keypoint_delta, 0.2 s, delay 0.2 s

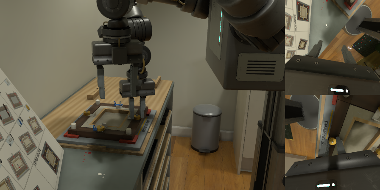R -16 411 1010, 0 100 0, -96 0 -27, 23. L -57 236 722, 0 100 0, 97 0 23, 64. Base. Camera 472, 0 32 95, 100 -1 0

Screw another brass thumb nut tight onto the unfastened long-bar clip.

R500500500488500467511500532 L500500500 B500500500
